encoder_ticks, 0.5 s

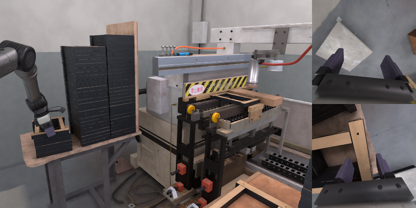R joints -66 146 3 76 128 -39 -74, 554 -535 733, -1 -27 -96, -100 7 -1, 57. L joints 87 14 -80 104 89 -92 -136, 444 -49 914, 0 -13 -99, -71 -70 9, 94. Torso joints 185. Base. Camera -624 -439 1191, 81 -52 -28, -54 -84 1
1292,3713,2084,2907,3502,1604,1205,57,3038,2205,1141,3231,3065,998,506,94,185,0,0,2048

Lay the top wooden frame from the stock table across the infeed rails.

1294,3715,2080,2911,3502,1609,1207,16,3038,2205,1140,3231,3065,999,506,94,185,0,0,2048
